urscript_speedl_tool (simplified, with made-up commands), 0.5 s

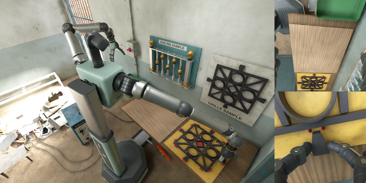R 495 1021 447, -1 100 0, 86 0 51, 21, tips 0 -21 144, 23 77 145, 0 18 146, -23 78 145. L -246 570 1268, 17 98 -7, 74 -8 67, 126, tips 0 76 145, 23 -74 147, 0 -74 147, -23 -74 147. Base. Camera 1058, -6 63 78, 100 10 0

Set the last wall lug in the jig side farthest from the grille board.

right: speedl(in_tool([0.004, -0.001, 0.013, -0.01, 0.01, 0.00]), a=5)
right: rq_move(242)
right: set_thumb([0.000, 0.000, 0.000])
right: set_index([0.000, 0.000, 0.000])
right: set_middle([0.000, 0.000, 0.000])
right: set_ring([0.000, 0.000, 0.000])
left: speedl(in_tool([0.000, 0.000, 0.000, 0.00, 0.00, 0.00]), a=5)
left: rq_move(0)
left: set_thumb([0.000, 0.000, 0.000])
left: set_index([0.000, 0.000, 0.000])
left: set_middle([0.000, 0.000, 0.000])
left: set_ring([0.000, 0.000, 0.000])
set_base([0.000, 0.000, 0.000])
